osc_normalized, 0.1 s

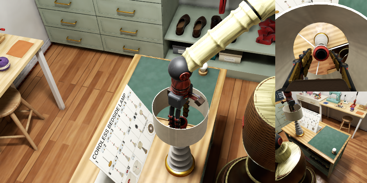R 477 243 354, -1 1 -100, -41 -91 0, 63. Base. Camera 385 994 1383, 21 -63 -75, -97 -21 -9

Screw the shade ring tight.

[0.003, 0.001, -0.002, 0.006, -0.006, 0.312, 0.04, 0.000, 0.000, 0.000]
